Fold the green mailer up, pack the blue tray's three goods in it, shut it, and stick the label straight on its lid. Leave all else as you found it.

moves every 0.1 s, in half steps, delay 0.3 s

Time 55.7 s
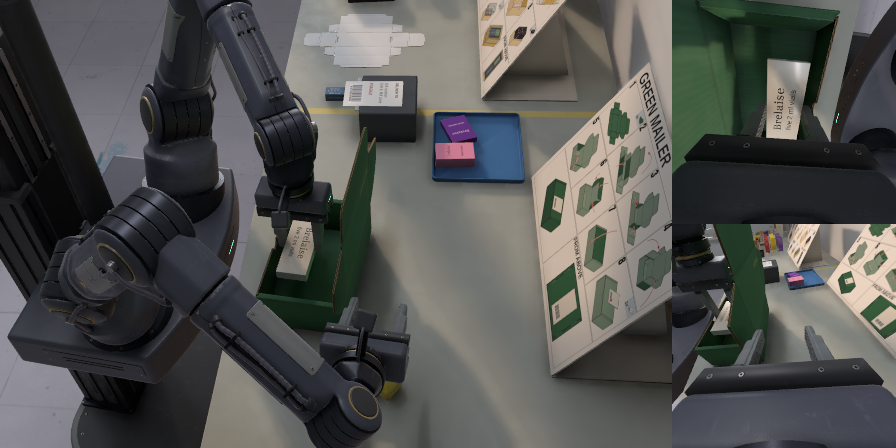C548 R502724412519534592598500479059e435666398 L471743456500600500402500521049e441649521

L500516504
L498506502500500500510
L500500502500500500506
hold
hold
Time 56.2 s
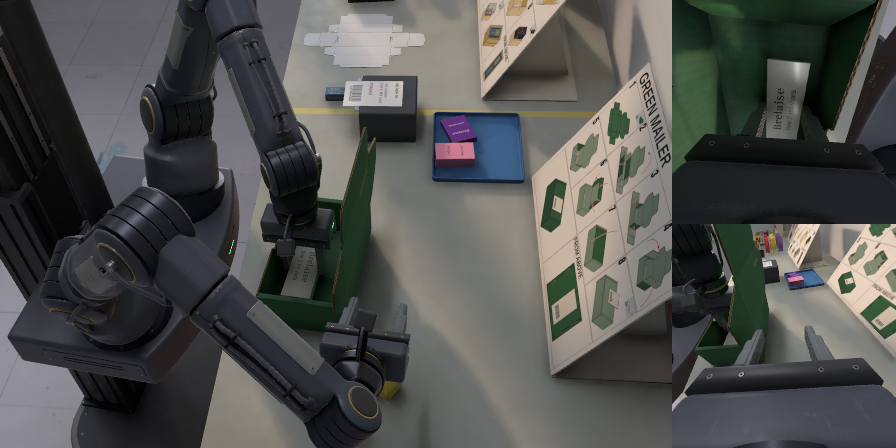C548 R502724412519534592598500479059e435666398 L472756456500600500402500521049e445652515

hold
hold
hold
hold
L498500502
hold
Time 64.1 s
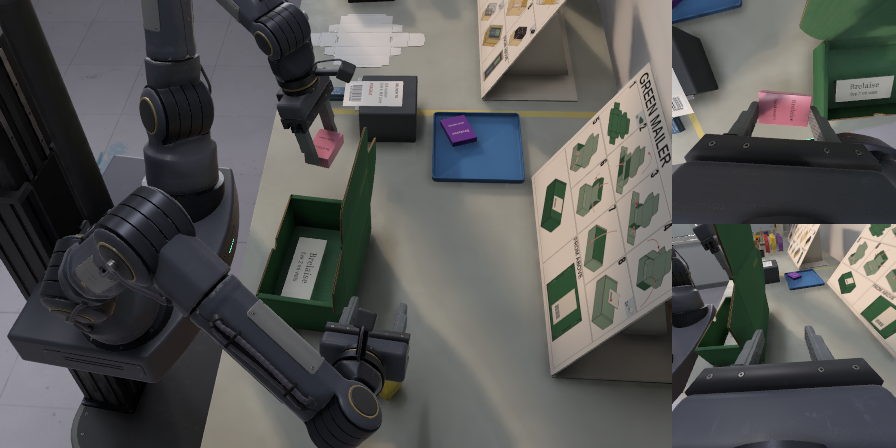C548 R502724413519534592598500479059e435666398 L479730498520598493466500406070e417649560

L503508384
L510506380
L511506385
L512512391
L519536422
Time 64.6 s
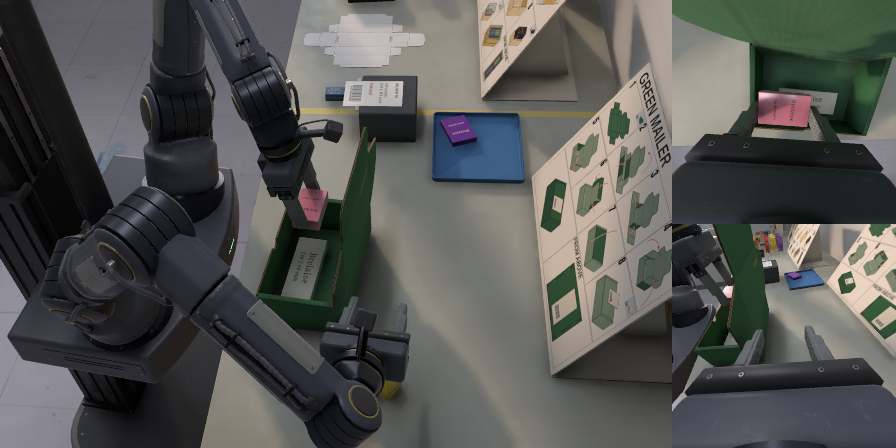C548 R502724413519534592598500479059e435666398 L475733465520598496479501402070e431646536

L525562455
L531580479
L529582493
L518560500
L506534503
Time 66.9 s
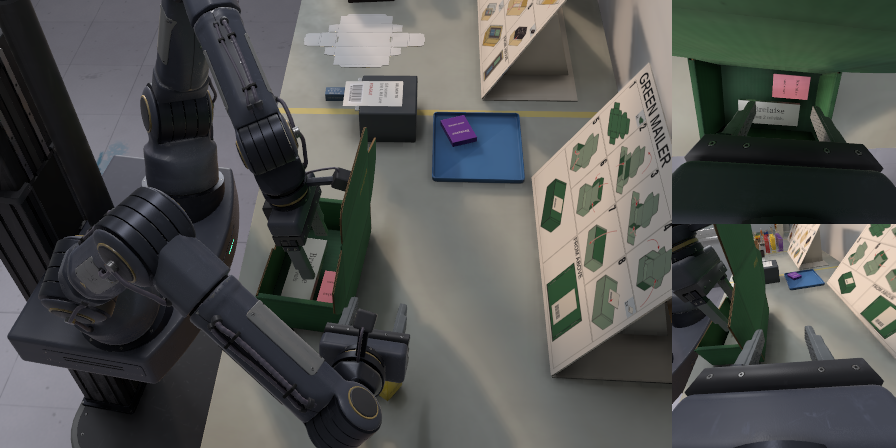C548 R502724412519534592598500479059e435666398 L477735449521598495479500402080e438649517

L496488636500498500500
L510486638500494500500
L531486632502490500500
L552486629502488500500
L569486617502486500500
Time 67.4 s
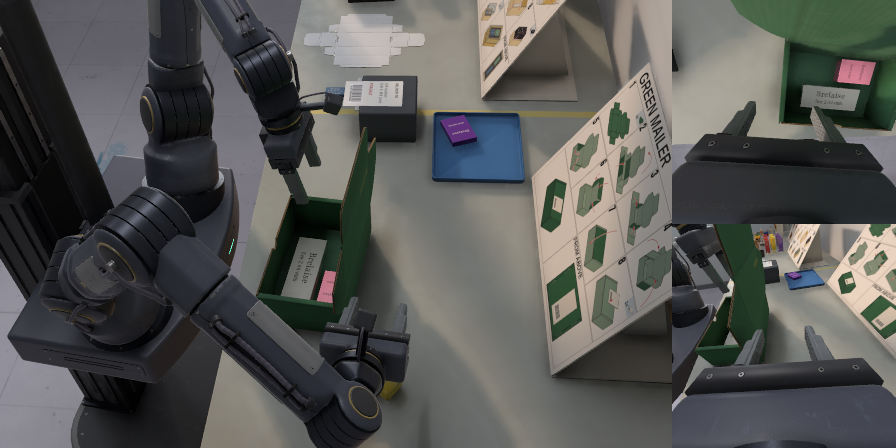C548 R502724413519534592598500479059e435666398 L475731486521598495480499402080e425647548

L582488606502484500500
L594492589500482500500
L604496572500480500500
L616498562502478498500
L628498557502476498500
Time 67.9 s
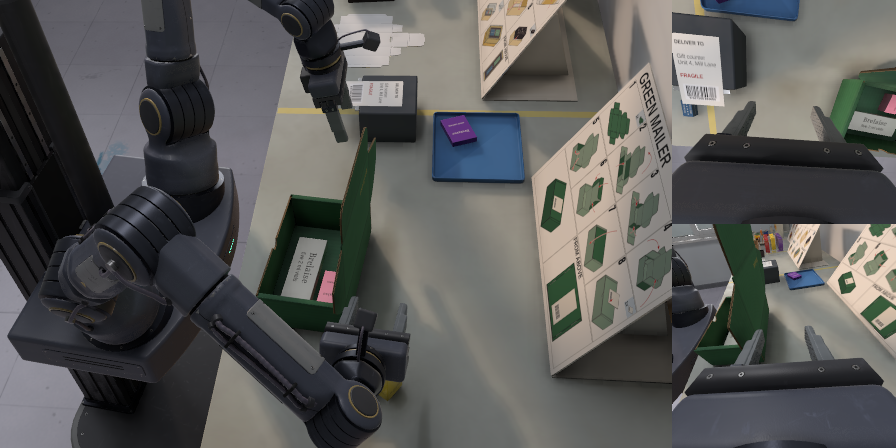C548 R502724413519534592598500479059e435666398 L493728518520598497493499400080e417649560

L631500553502476498500e602510435
L627508551500476498500e606522440
L606526540500480498500
L589552534500484498500
L562580523500488498500
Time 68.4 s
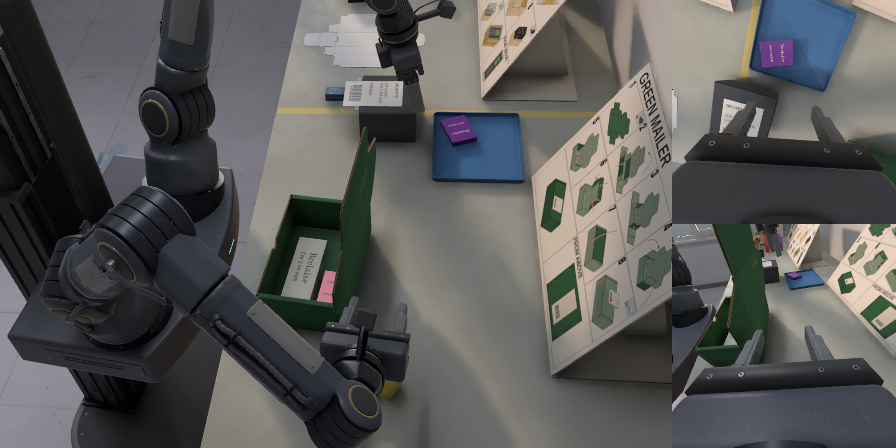C548 R502724413519534592598500479059e435666398 L525728533520598502513499401080e437649547

L540594517502490498500
L519560508
L504518500
L498500500
hold
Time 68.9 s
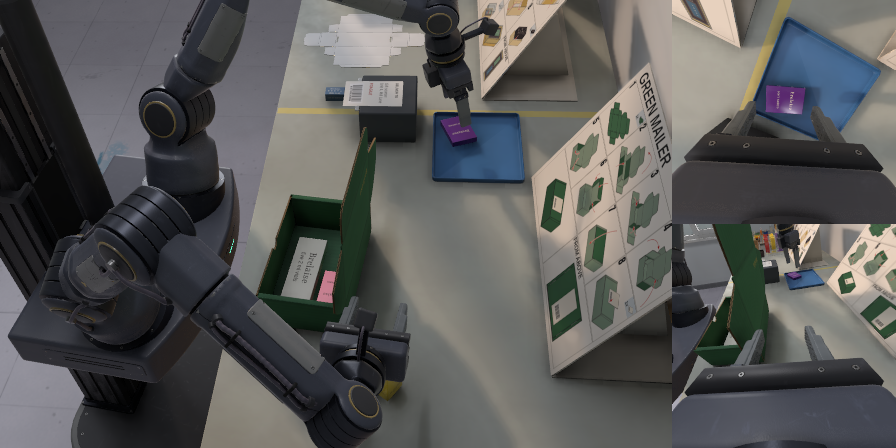C548 R502724413519534592598500479059e435665398 L544746540519598505526500403080e458658538

L498504500
L496524498
L493546495
L494548497
L496538500
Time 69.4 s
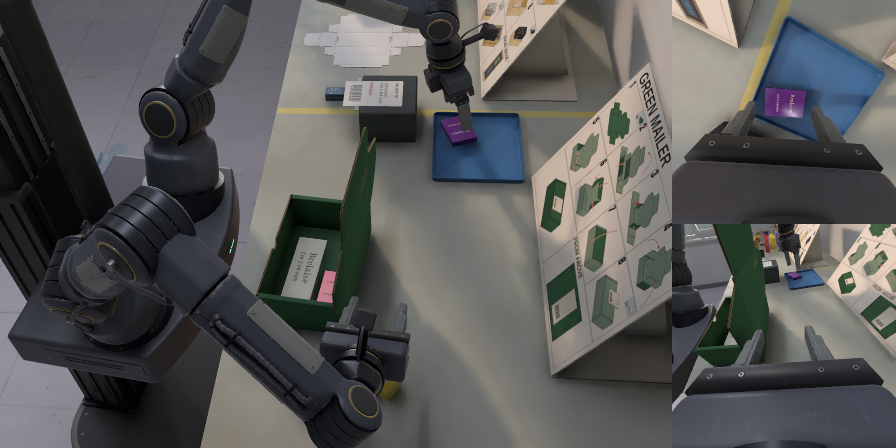C548 R502724413519534592598500479059e435665398 L544748540520598505526500403080e460659538

L498520500
hold
hold
L500498502498500500496
hold
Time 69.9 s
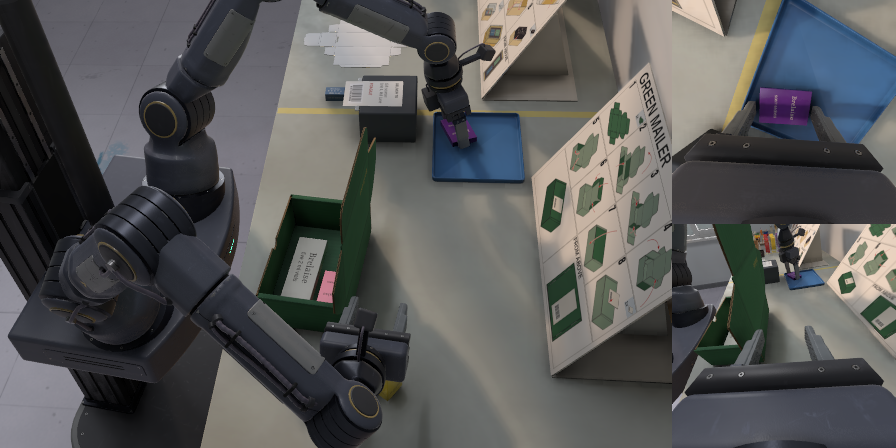C548 R502724413519534592598500479059e435665398 L543758540520598505526500403080e463661537

hold
L498498500500500500496
hold
L498498500500500500496
hold
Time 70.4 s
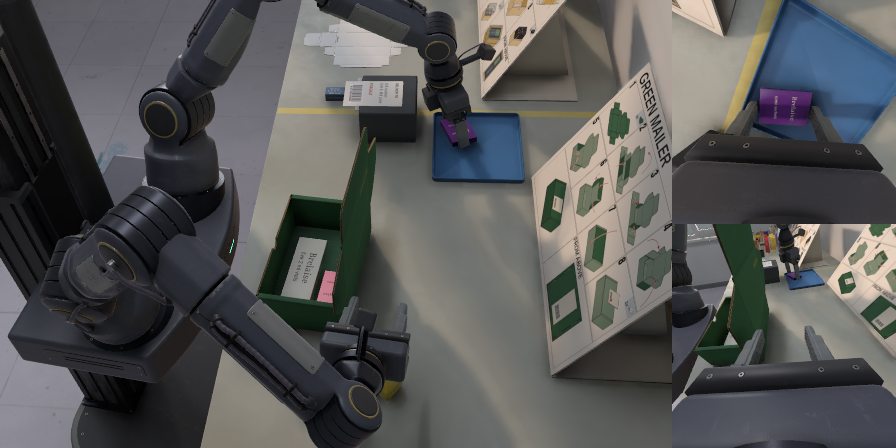C548 R502724413519534592598500479059e435665398 L543758540520598505526499403072e463661537

L498500502500500500496
hold
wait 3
L498460500
L494418497
L481388494500504500500
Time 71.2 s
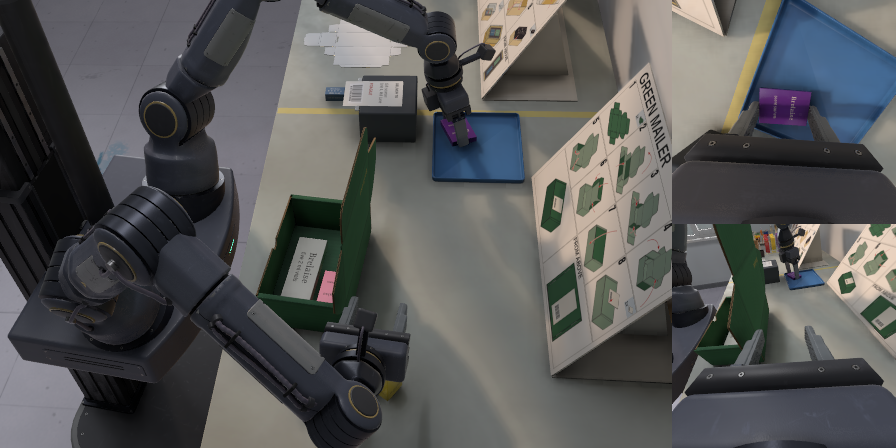C548 R502724413519534592598500479059e435665398 L543758540520598505526499403069e463661538

L463386488500508500500
L440406479500512500500
L419436469500516500500
L398466460500520500500
L382490456500522500500
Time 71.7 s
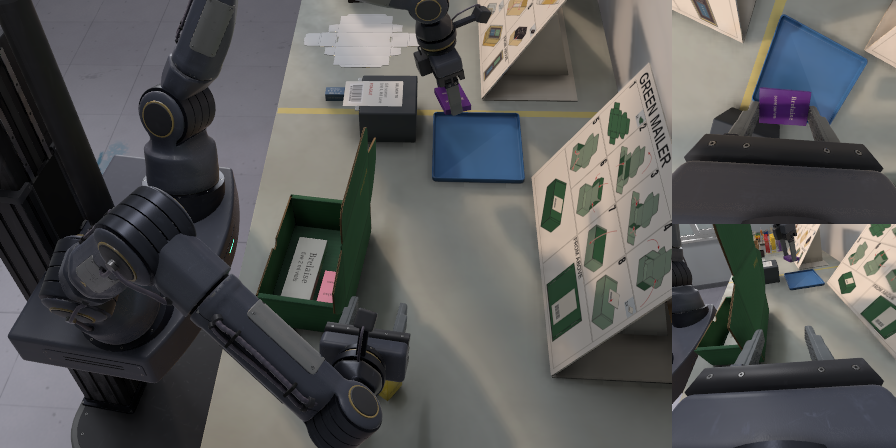C548 R502724413519534592598500479059e435665398 L538734538521598504522499402069e453655540

L373498451500522500500
L377500450500522502500
L384502442500522502500
L397504434500522502500
L405508417500518502500
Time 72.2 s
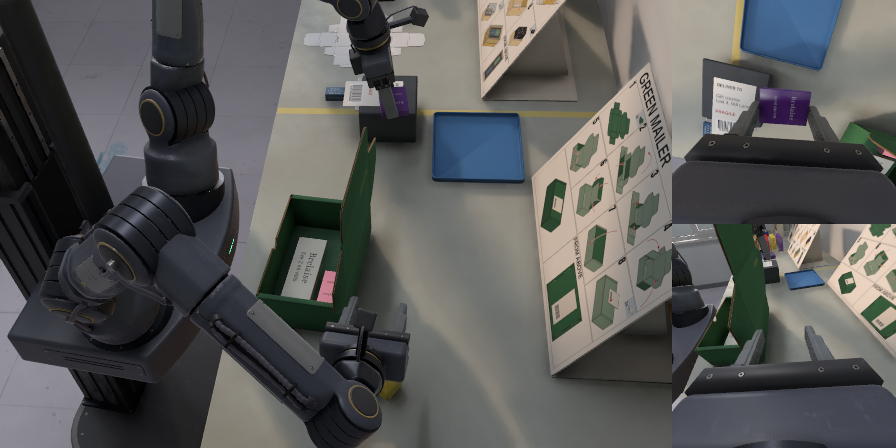C548 R502724413519534592598500479059e435666398 L508727526522598500503499400069e427648552

L415510402500514502500
L428512387500514500500
L445514381500514500500
L470516378498510502500
L496514381498506502500
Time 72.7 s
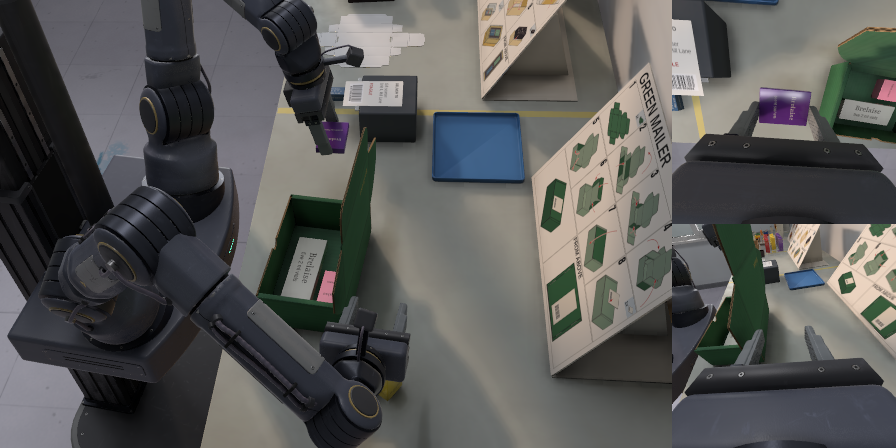C548 R502724413519534592598500479059e435666398 L482729504521598497486500401069e417649560

L519516387
L534524397
L534548429
L528572463e536510432
L526586487
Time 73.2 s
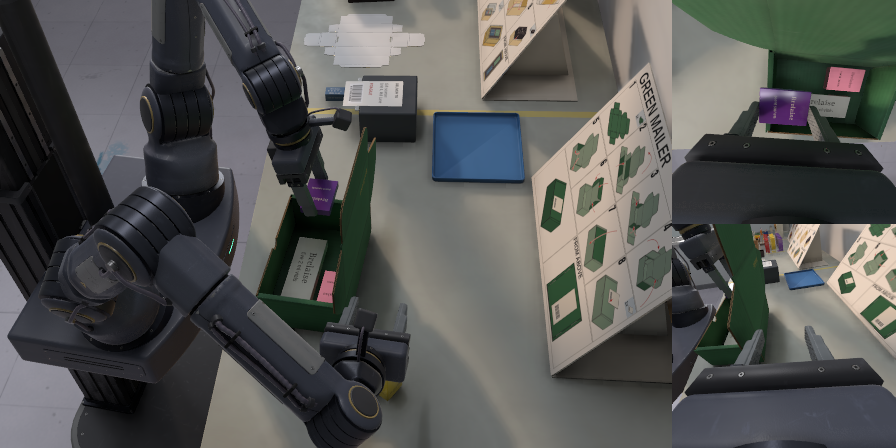C548 R502724412519534592598500479059e435666398 L479734473520598496479500402069e430646540

L521586494
L512562499
L504536502
L500514502
L500506502500500500510
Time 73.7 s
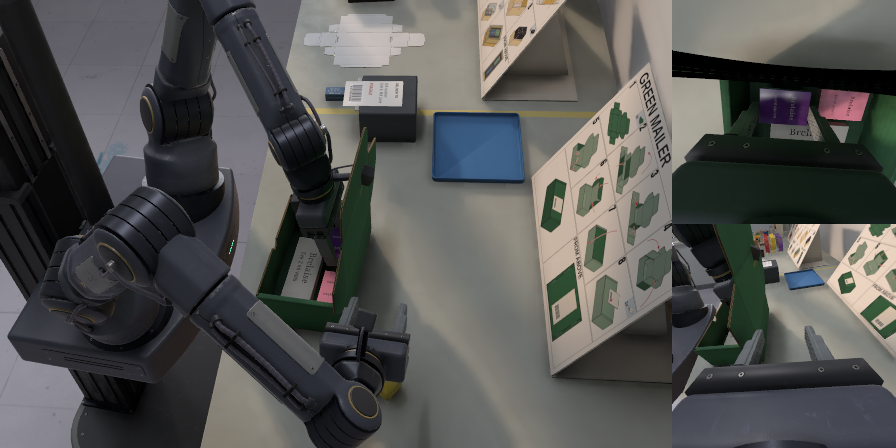C548 R502724412519534592598500479059e435666398 L486754464520598496479500402069e440649522

L500500502500500500506
hold
hold
hold
L498500502
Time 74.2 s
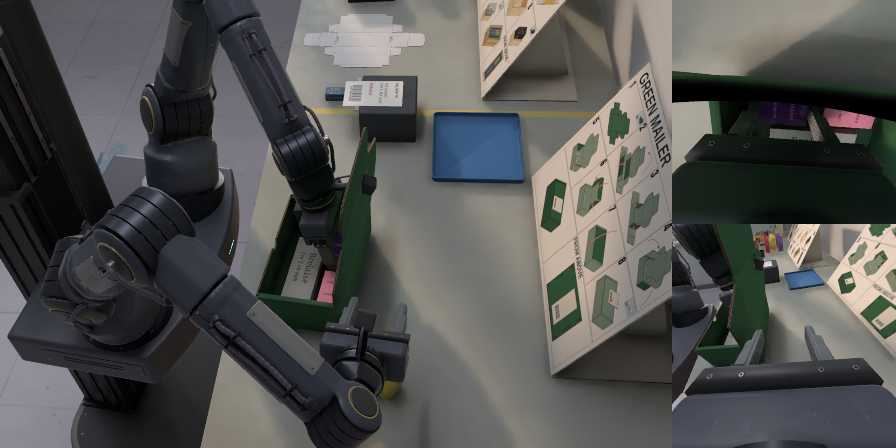C548 R502724412519534592598500479059e435666398 L486758465520598495479500402069e442650519

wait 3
L492456503
L483414504
L477400503
L475414503500506500465
L472444497504534502500
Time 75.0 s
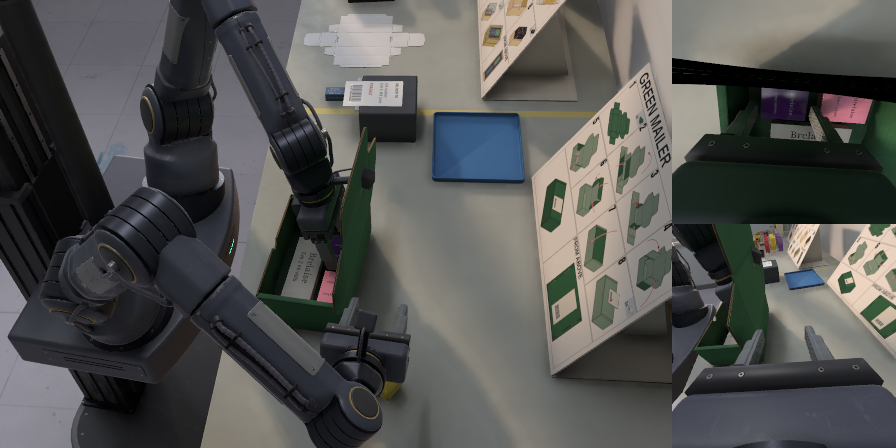C548 R502724412519534592598500479059e435666398 L485751465520598495479500402075e441649521

L464474494509564505500
L461492489511578505500
L457496489509582507500
L455498489509584507500
L455498489511582507500
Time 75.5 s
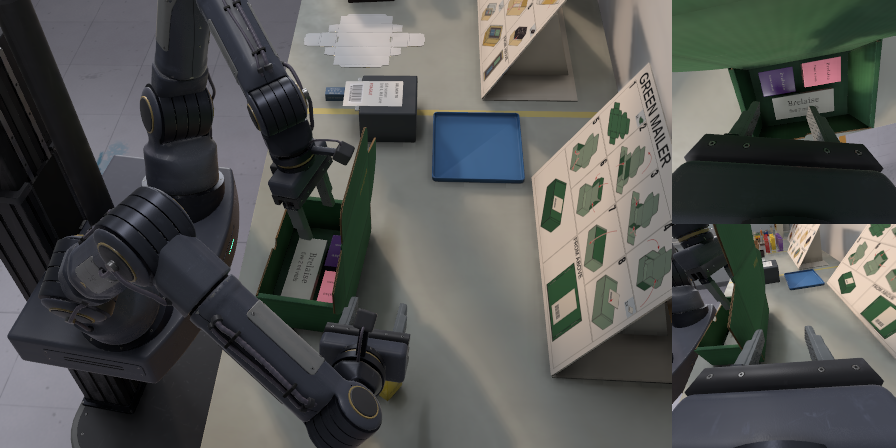C548 R502724412519534592598500479059e435666398 L478735464516598493449503414061e435647531

L457498489511582505500
L459498491509582505500
L461502491509582507500
L464510494509576507500
L476542495506548505500
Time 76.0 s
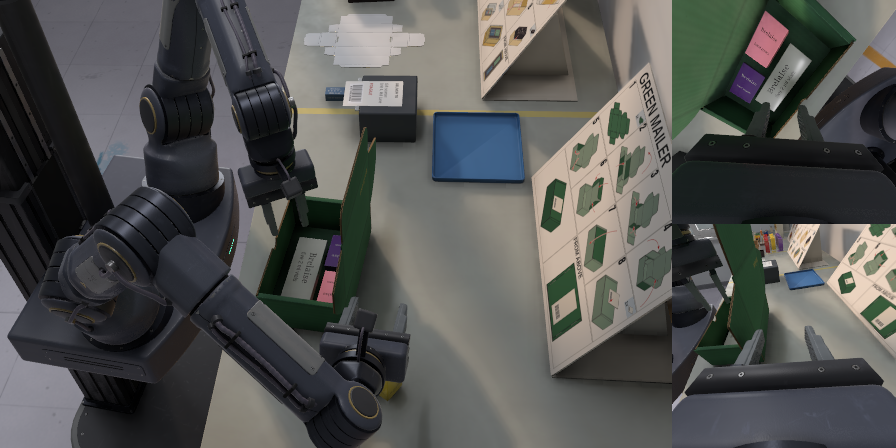C548 R502724412519534592598500479059e435666398 L466735460505600495403504476040e437648532

L486568498502516500490
L494554501500502500500
L496526502500500500460
L500508502
hold
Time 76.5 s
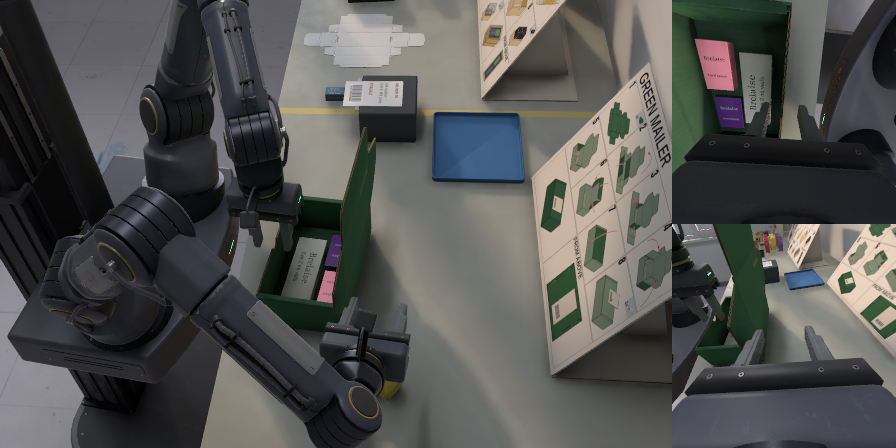C548 R502724412519534592598500479059e435666398 L459745459500600500402500521040e443650527

hold
hold
hold
hold
hold
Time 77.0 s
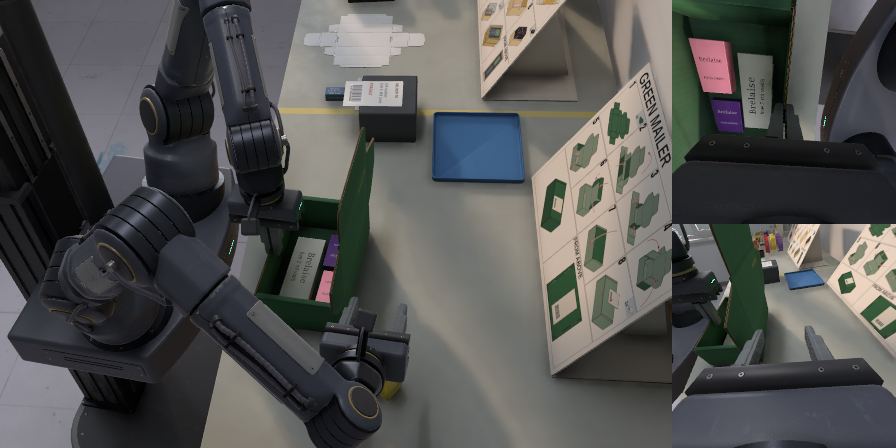C548 R502724412519534592598500479059e435666398 L459747459500600500402500521003e444650526

R465498508
R432500514
R435498523
R454500531
R471500539
R481500544
R493498545 L498500500
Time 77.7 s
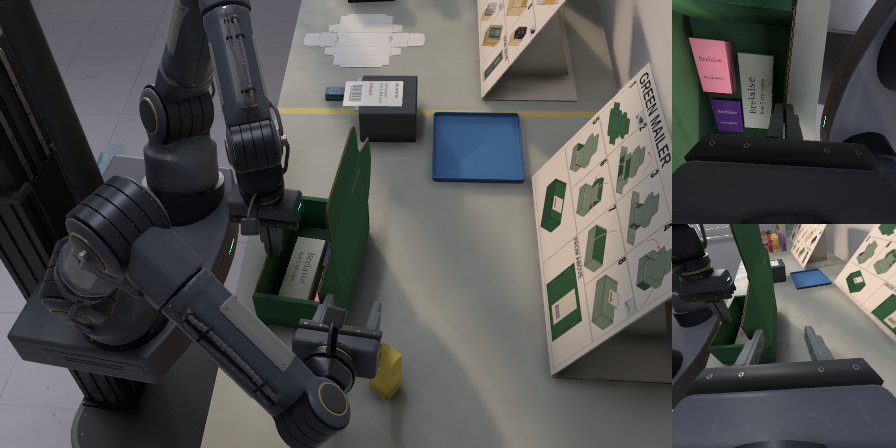C548 R492724415520534592598500479058e427660399 L459747459500600500402500521003e444650526

R499498544500500500496
R497498540e494492517
R493496540500500500482
R495496542500496500500
R497496540500492500465
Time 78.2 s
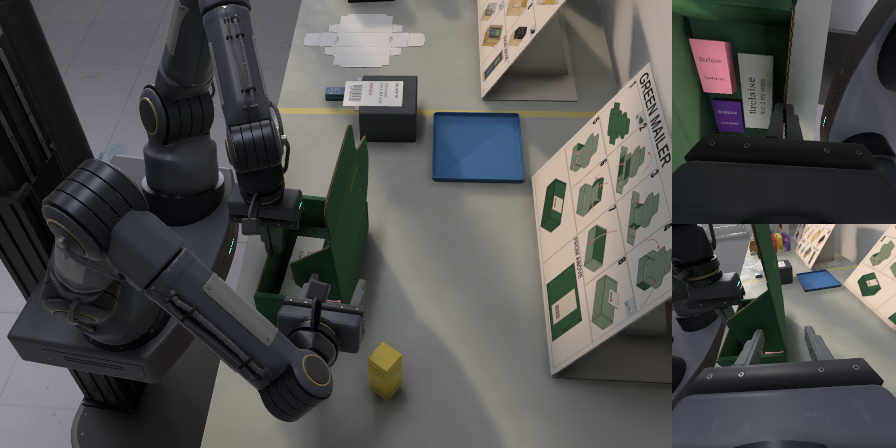C548 R488725425519534592598500479059e422657401 L459747459500600500402500520003e444650526

R502500536500490500500
R507500529500492500460
R510498519500494500472
R511498511
R505498507500500500497
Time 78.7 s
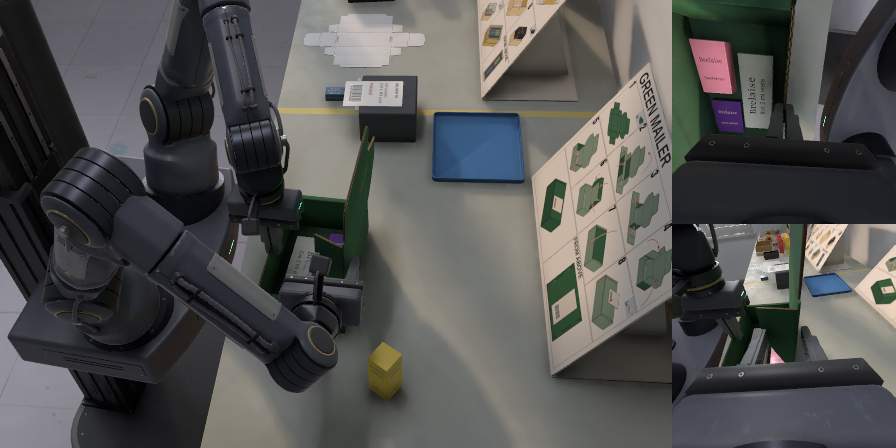C548 R487724435514534593599500485041e422656405 L459747459500600500402500520003e444650526

hold
hold
R500498502500500498495 L498500500498502500527
hold
hold
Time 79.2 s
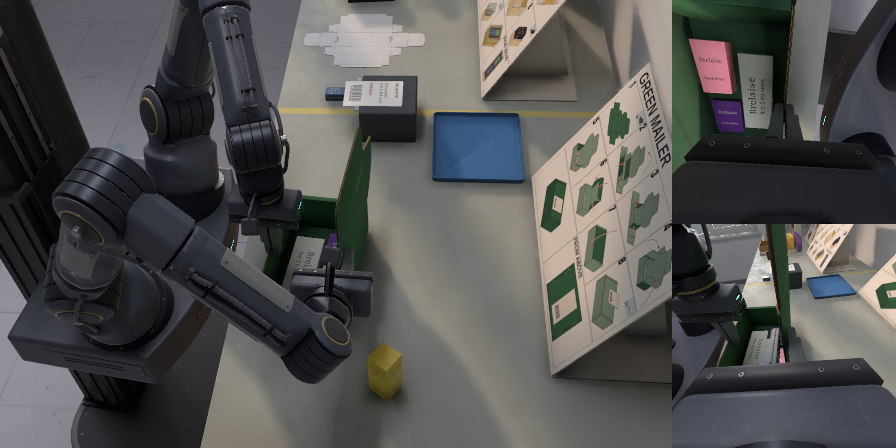C548 R489724437512534593599500487011e425656405 L459747459500600500402500520003e444650526

hold
hold
hold
hold
hold
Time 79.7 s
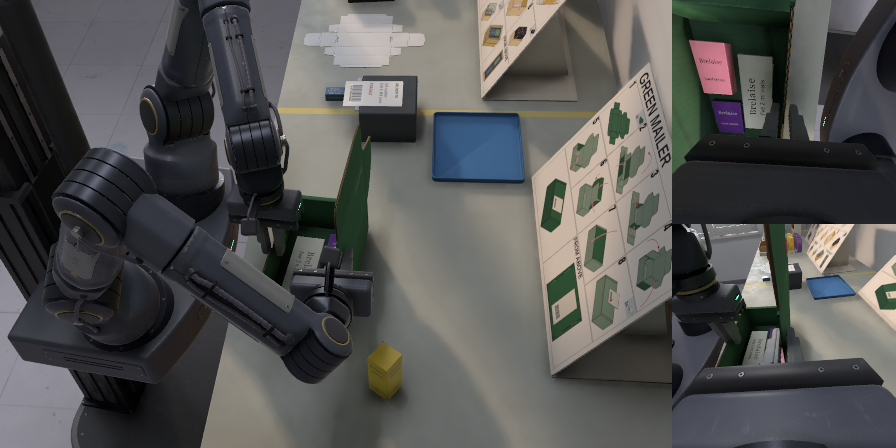C548 R489724438512534593599500487008e425656405 L459747459500600500402500521021e444650526

hold
hold
R498498504
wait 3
L497456506500500500528
L500420514496500502500
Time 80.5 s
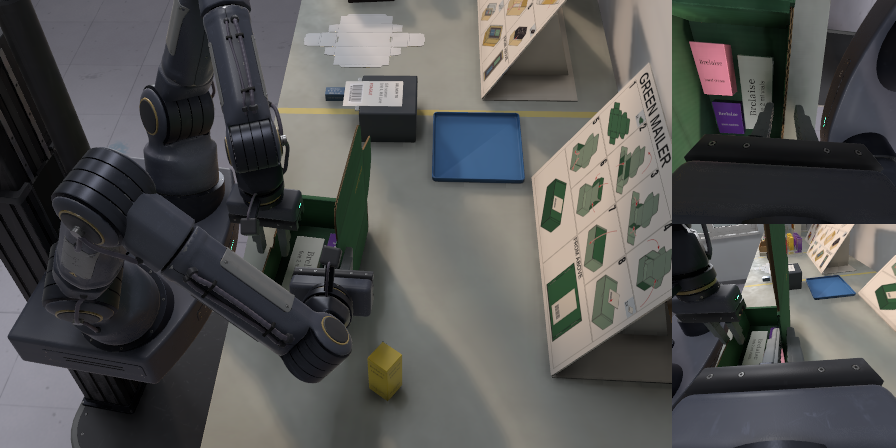C548 R489724438512534593599500487008e424656405 L459747459500600499402500521030e444650526

L515430546477500505500
L531460578457500509500
L539474597446500512500
L539478599444500512500
R498500500 L541478599444500512500
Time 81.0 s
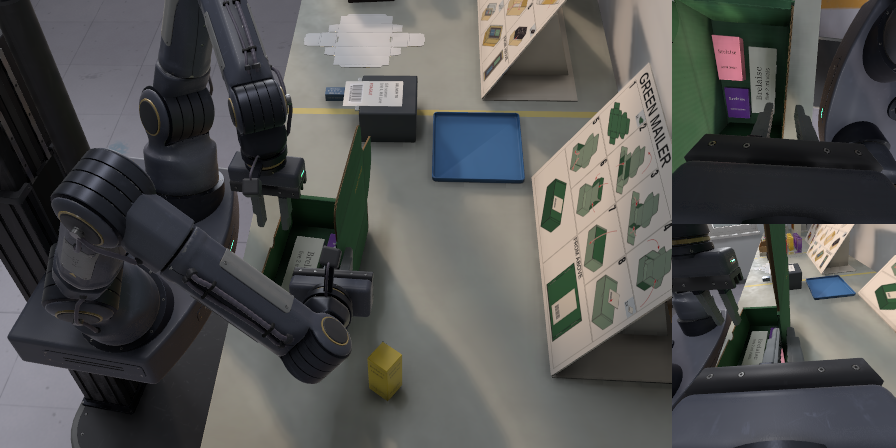C548 R489724438512534593599500487008e424656405 L462735465497599488402500521038e438648537

L543476598446500512500
L548474588447502510500
L556476575447502508500
L575484547455500507500
L595490517463500508500
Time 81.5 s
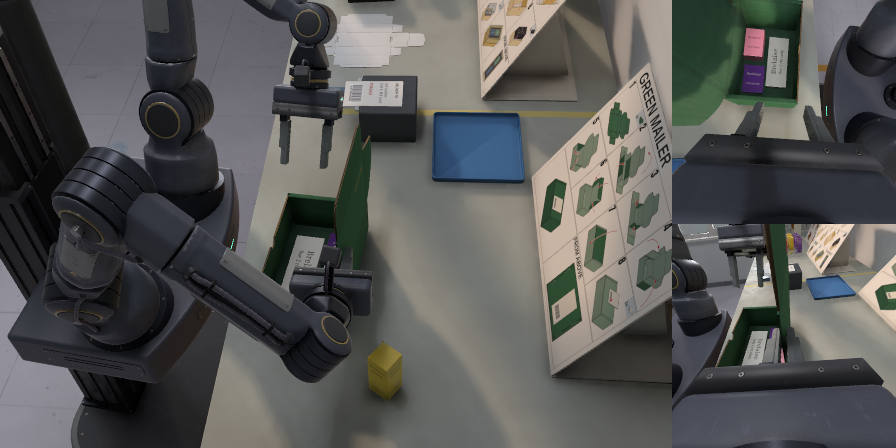C548 R489724438512534593599500487008e425656405 L474728493487579440402499521058e418649559

L608494492469502507500
L611496478469500505500e625542484
L612498471469500507500
L599498463473500505500
L559496438484500502500
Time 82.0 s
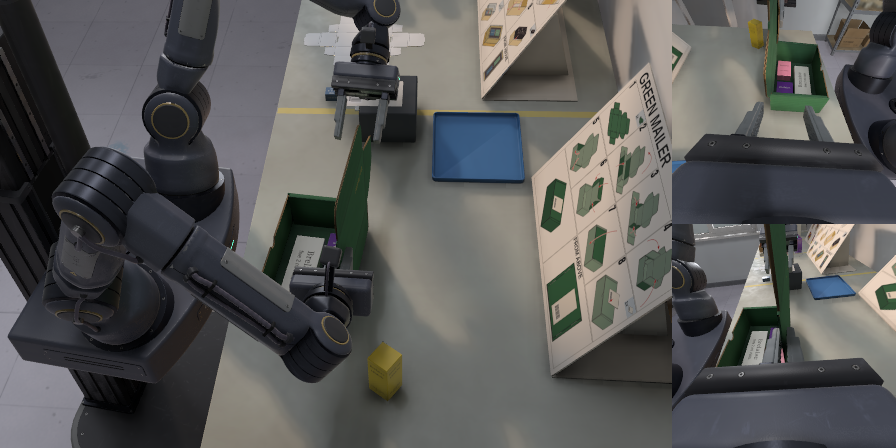C548 R489724438512534593599500487008e425656405 L499725500482549415402500521058e440653557

L515496419
L466496448
L437498489500498500500
L436498501
L445500490
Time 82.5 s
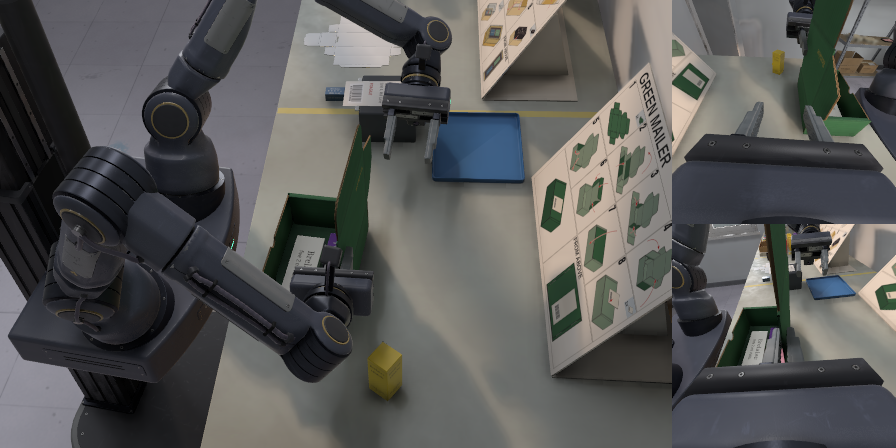C548 R490724438512534593599500487008e425656405 L515725485480534408402500522058e462664552

L458500477
L465500468
L474498463
L480498460500500500496
L480498462
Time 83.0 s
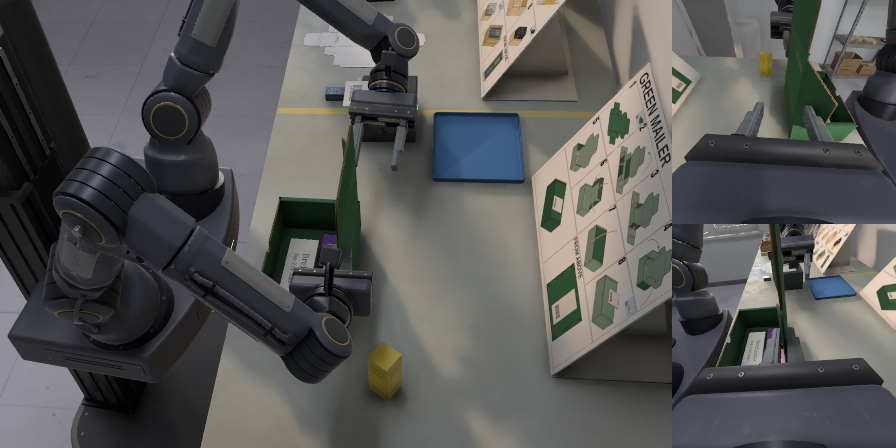C548 R489724438511534593599500488008e425656405 L501725483481534408402500521057e453658554

L478496465500500500482
L478496467
L480498465500500500468
L489498469
L497498471500498500485
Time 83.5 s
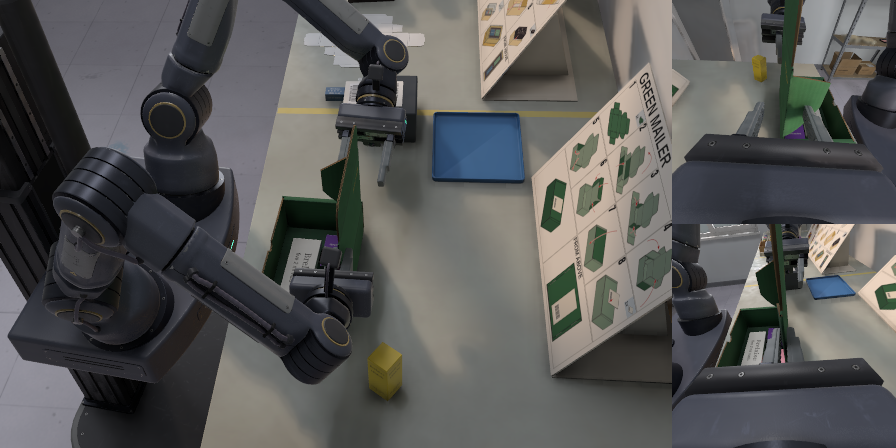C548 R489724437512534593599500487008e425656405 L496724474480534408402500522048e451657553

L501498478
R498498504500500500505 L502498484500500500494
L503500492
hold
hold
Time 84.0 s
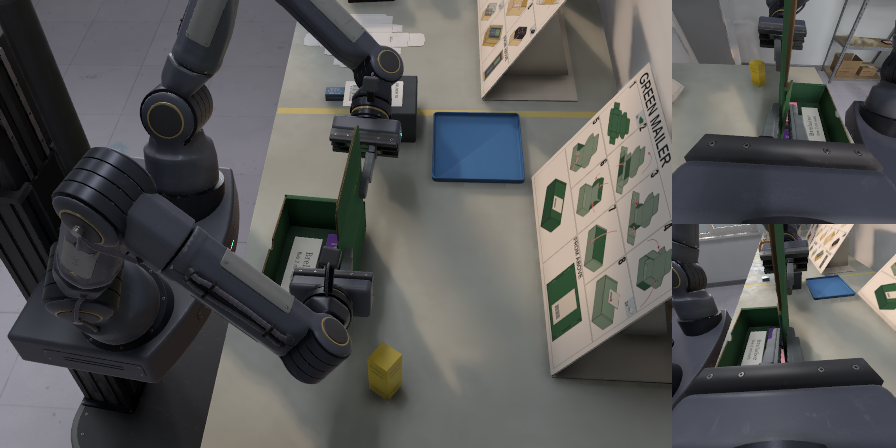C548 R489724437512534593599500487008e425656405 L494724467480534408402500521009e451656551

hold
hold
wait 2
R500500498500508500517
R499500492500516500540
R495498477500514500540
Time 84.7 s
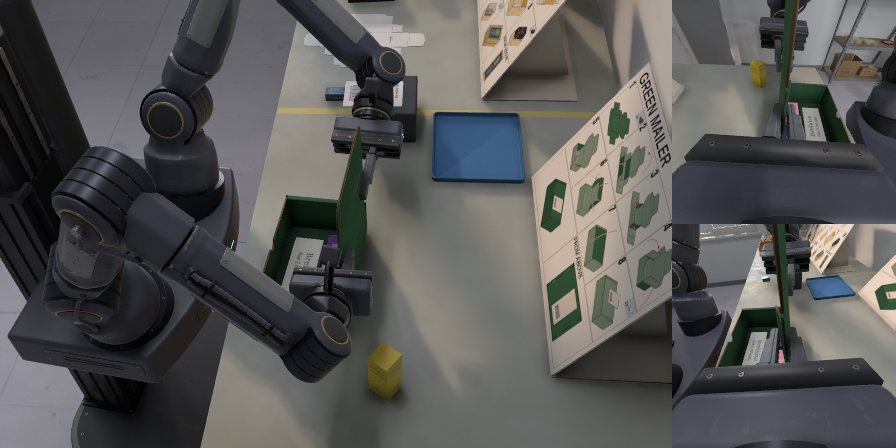C548 R489724438512534593599500487013e424656405 L495724466480534408402500521008e452657550

R490498463498506500540
R490500449498500500533
R489496438500498500493
R490476428
R494454431496500502500e493500493
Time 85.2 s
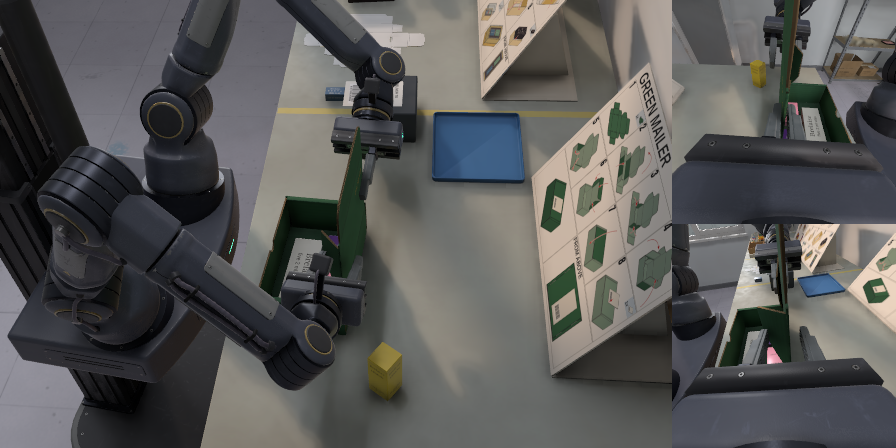C548 R489724433520534592598500479052e421655404 L495724466480534408402500521008e452657550

R514440461473500507500e480484520
R538430500447500510500
R554424524432500512500
R556430539430500514500
R548446560434500515500
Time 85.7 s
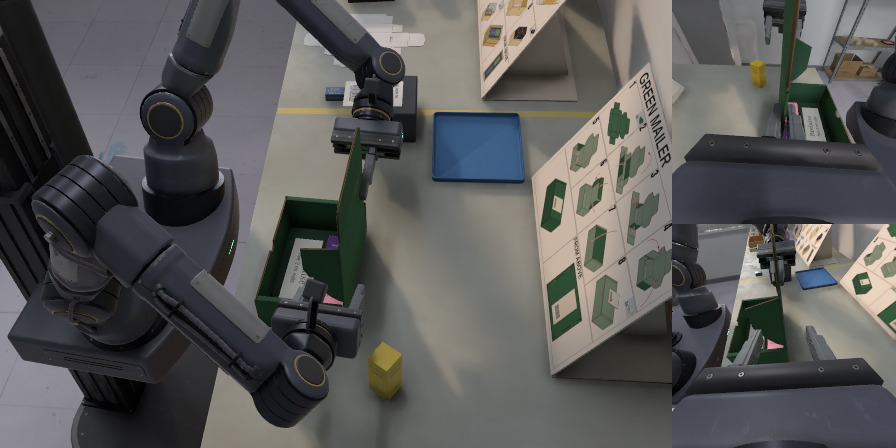C548 R488716417518542589598501479055e419655403 L495724466480534408402500521008e452657550

R535462581438500515500
R524478593442500515500e536500589
R519484601444498516500e547510602
R514484604444498516500e558524609
R511484598446498516500e560538610
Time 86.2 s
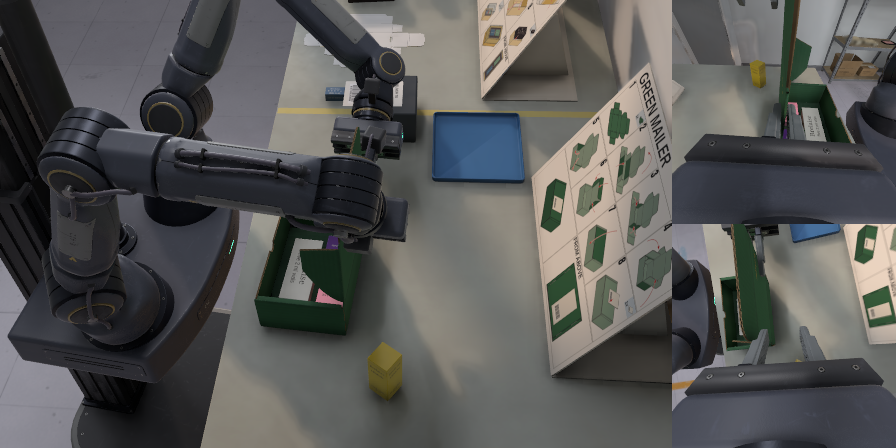C548 R502700430508588546598501480045e420650419 L495724466480534408402500521008e452657550

R487490563467500508500e521518567
R461500526492500503500e472488517
R447506506
R447516506
R455526507
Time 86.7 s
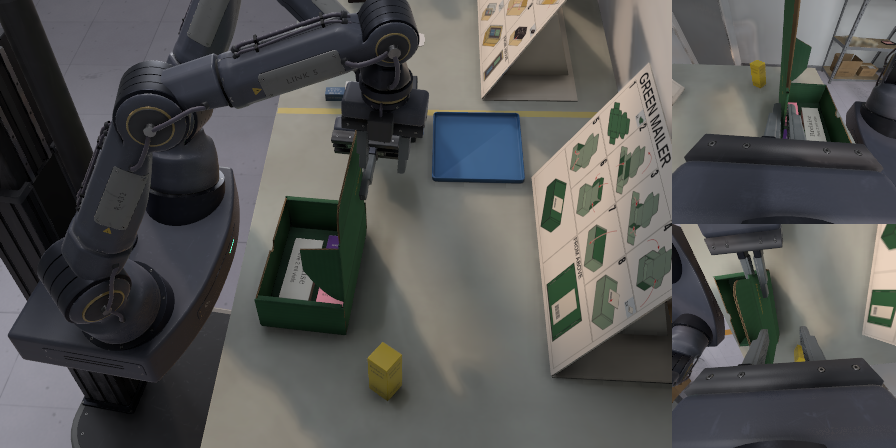C548 R505696455495600500598505479045e431655445 L495724466480534408402500521008e452657550

R463536506 L504498498
R475544505
R486544502
R494536501
R496528500500500498494 L498498500500498500505
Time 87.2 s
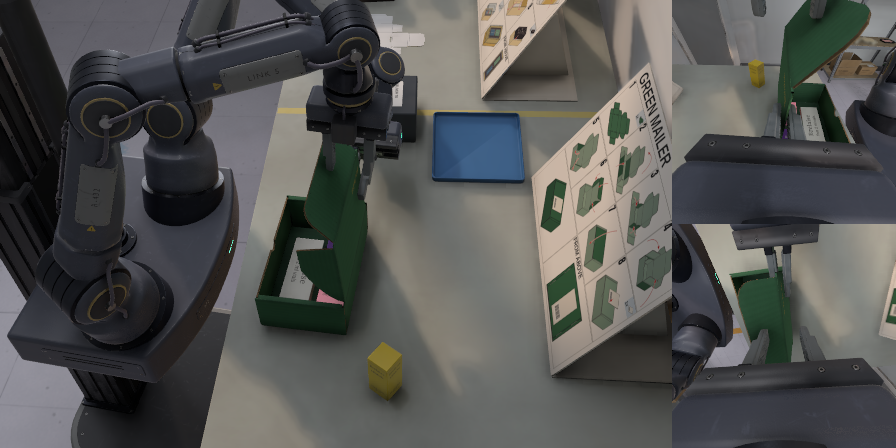C548 R492701457495600501598505479045e419649442 L494724466480534408402501522008e452657550

R498522500
R496518500
R498512500
hold
hold
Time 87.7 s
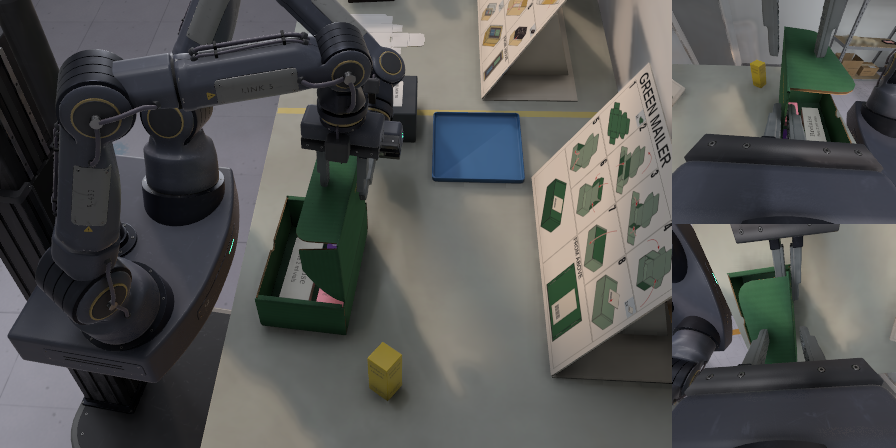C548 R490709457495600501598505479044e417648441 L495724466480534408402501521008e452657550

hold
hold
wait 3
L500500498
hold
hold
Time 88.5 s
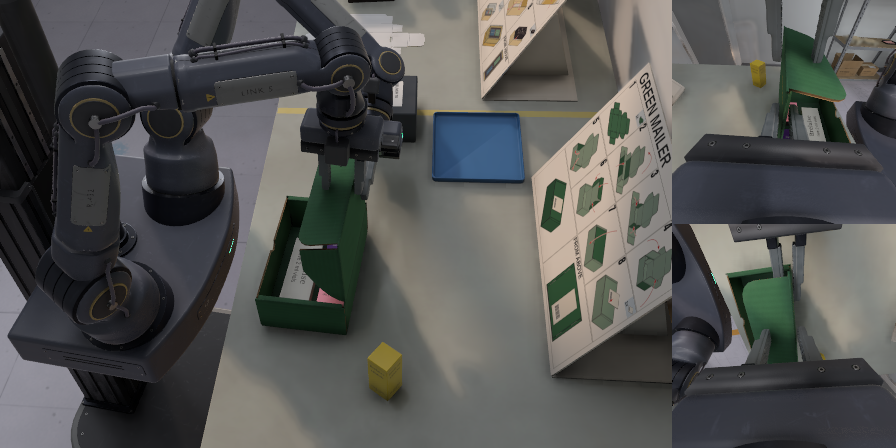C548 R490710457495600501598505479039e416648441 L495724466480534408402501521013e452657550

L498498498
hold
L498498498500500500517
L500498500
L502498504500500500540
L504500521500500500540
L506500539500500500540
L512500554500500500538
